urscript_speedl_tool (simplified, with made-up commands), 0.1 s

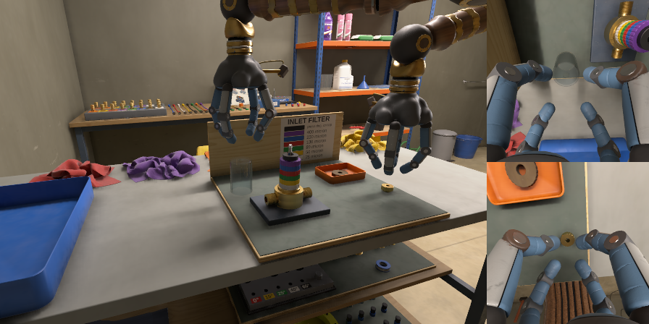R 372 243 670, 0 100 0, 84 0 -55, 40, tips 0 -30 179, 30 0 179, 0 30 179, -30 0 179. L -8 156 680, 0 100 -1, 88 0 -48, 70, tips 0 45 179, 45 0 179, 0 -45 179, -44 0 179. Camera 331, -1 33 95, 100 2 0

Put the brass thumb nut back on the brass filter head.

right: speedl(in_tool([-0.006, 0.002, -0.001, 0.00, 0.00, -0.57]), a=5)
right: rq_move(202)
right: set_thumb([0.000, 0.000, 0.000])
right: set_index([0.000, 0.000, 0.000])
right: set_middle([0.000, 0.000, 0.000])
right: set_ring([0.000, 0.000, 0.000])
left: speedl(in_tool([0.007, -0.009, 0.060, 0.00, 0.00, 0.00]), a=5)
left: rq_move(164)
left: set_thumb([0.000, 0.000, 0.000])
left: set_index([0.000, 0.000, 0.000])
left: set_middle([0.000, 0.000, 0.000])
left: set_ring([0.000, 0.000, 0.000])
